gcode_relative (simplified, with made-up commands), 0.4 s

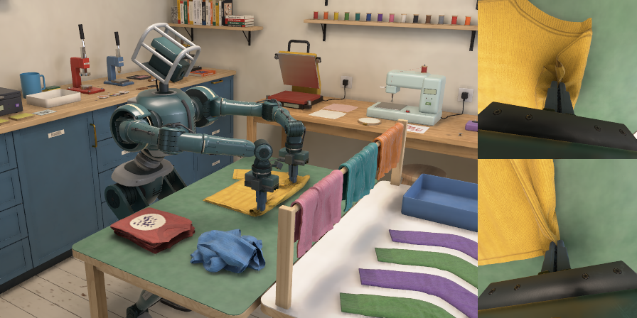R 579 -143 812, 0 0 -100, 100 1 0, 2. L 549 155 809, 1 0 -100, 100 2 1, 3. Base. Camera 1361 -1491 1534, -51 79 -33, 84 55 0

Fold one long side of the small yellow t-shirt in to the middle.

T1 G91 G1 X-5.1 Y-0.7 Z10.3 A-0.1 B-5.5 C0.0 S0.6
T2 G91 G1 X-8.3 Y-1.3 Z19.7 A0.3 B-5.4 C3.1 S1.4
